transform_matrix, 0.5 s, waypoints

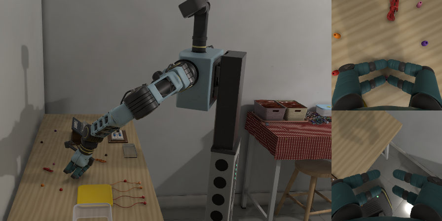R 411 -390 84, 38 -17 -91, -42 -91 0, 21, tips 19 -19 109, 19 18 109, -19 18 109, -19 -18 109. L 450 394 7, 41 -2 -91, -5 -100 0, 0, tips 19 8 108, 19 -7 108, -19 -10 108, -19 9 109. Base. Camera -306 1766 765, 26 -92 -29, -96 -28 6
right matrix: 0.823 -0.419 0.383 0.411 -0.381 -0.908 -0.175 -0.390 0.421 -0.003 -0.907 0.084; gripper: 0.021; thumb: 0.019 -0.019 0.109; index: 0.019 0.018 0.109; middle: -0.019 0.018 0.109; ring: -0.019 -0.018 0.109
left matrix: 0.909 -0.048 0.414 0.450 -0.045 -0.999 -0.018 0.394 0.415 -0.002 -0.910 0.007; gripper: 0.000; thumb: 0.019 0.008 0.108; index: 0.019 -0.007 0.108; middle: -0.019 -0.010 0.108; ring: -0.019 0.009 0.109
base: 0.000 0.000 0.000

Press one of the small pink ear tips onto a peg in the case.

right matrix: 0.823 -0.419 0.383 0.411 -0.381 -0.908 -0.174 -0.391 0.421 -0.003 -0.907 0.083; index: 0.019 0.019 0.109; ring: -0.019 -0.019 0.109
left matrix: 0.909 -0.048 0.414 0.450 -0.045 -0.999 -0.018 0.392 0.414 -0.002 -0.910 0.007; thumb: 0.019 0.006 0.108; index: 0.019 -0.006 0.107; middle: -0.019 -0.008 0.107; ring: -0.019 0.006 0.107
